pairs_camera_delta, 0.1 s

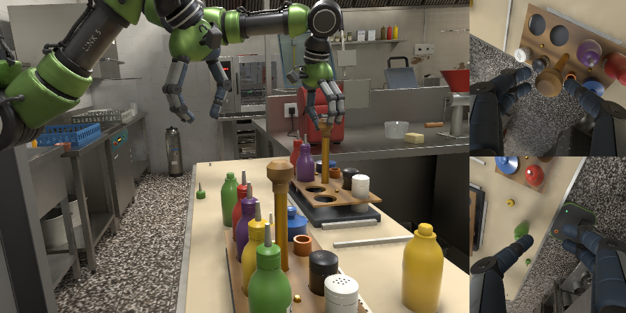R -60 -79 586, 5 97 23, -82 17 -54, 38, tips 0 -28 145, 12 27 147, -12 26 146. L 221 -86 808, 18 98 -6, -35 12 93, 43, tips 0 31 145, 12 -30 147, -12 -30 147. Base. Camera 1238, -5 -97 -23

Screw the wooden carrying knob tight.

R: position x=+0 y=+0 z=+0 thumb thumb_x=+0 thumb_y=+0 thumb_z=+0 index index_x=+0 index_y=+0 index_z=+0 middle middle_x=+0 middle_y=+0 middle_z=+1 | L: position x=-1 y=+0 z=+1 rotation rx=-2.6 ry=-39.4 rz=-8.8 thumb thumb_x=+0 thumb_y=+0 thumb_z=+0 index index_x=+0 index_y=+0 index_z=+0 middle middle_x=+0 middle_y=+0 middle_z=+0 | base forward=+0 left=+0 turn_left=+0.0
